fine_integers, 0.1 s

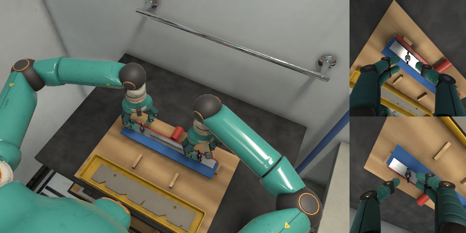R 471 -100 92, 0 0 -100, -65 76 0, 33, tips 0 -26 145, 12 25 147, -12 24 147. L 469 121 92, 0 1 -100, 65 -76 -1, 33, tips 0 26 145, 12 -24 146, -12 -25 147. Base. Camera 81 -226 916, 47 26 -84, 48 -87 0
47063,-9987,9165,10811,-29482,12,3309,0,-2560,14546,1152,2498,14681,-1151,2422,14673,46858,12066,9216,-29405,-10816,-51,3291,0,2556,14547,1152,-2434,14627,-1152,-2456,14660,0,0,0

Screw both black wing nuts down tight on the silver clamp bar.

47013,-9955,8901,10737,-29510,10,3173,0,-2374,14549,1151,2242,14684,-1151,2166,14676,46861,12061,8968,-29412,-10805,-51,3193,0,2354,14550,1151,-2302,14632,-1151,-2275,14664,0,0,0
